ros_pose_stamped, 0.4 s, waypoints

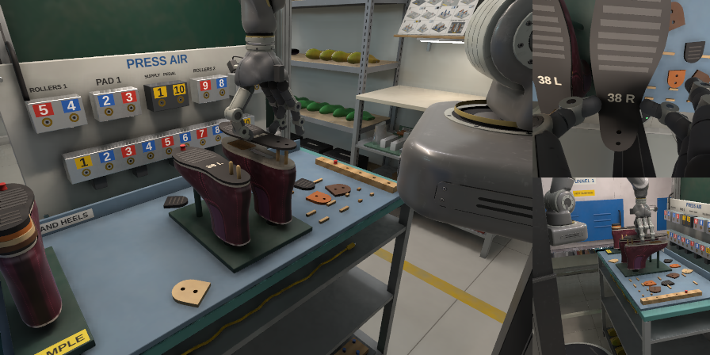R 497 -84 243, 1 1 -100, -31 -95 -1, 51, tips 0 -39 163, 30 95 176, 0 36 166, -30 95 176. Base. Camera 108 547 479, 47 -78 -42, -86 -51 -2
pose: {position: {x: 0.4970, y: -0.0842, z: 0.2435}, orientation: {x: -0.988, y: 0.156, z: -0.005, w: 0.005}}
gripper: {position: 0.0514}
thumb: {thumb_x: 0.0000, thumb_y: -0.0389, thumb_z: 0.1634}
index: {index_x: 0.0303, index_y: 0.0955, index_z: 0.1762}
middle: {middle_x: 0.0000, middle_y: 0.0359, middle_z: 0.1656}
ring: {ring_x: -0.0303, ring_y: 0.0947, ring_z: 0.1759}
base: {forward: 0.0000, left: 0.0000, turn_left: 0.000}

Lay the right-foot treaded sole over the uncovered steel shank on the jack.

pose: {position: {x: 0.4973, y: -0.0842, z: 0.2338}, orientation: {x: -0.988, y: 0.157, z: -0.008, w: 0.005}}
gripper: {position: 0.0366}
thumb: {thumb_x: 0.0000, thumb_y: -0.0247, thumb_z: 0.1581}
index: {index_x: 0.0303, index_y: 0.0951, index_z: 0.1763}
middle: {middle_x: 0.0000, middle_y: 0.0142, middle_z: 0.1576}
ring: {ring_x: -0.0303, ring_y: 0.0955, ring_z: 0.1760}
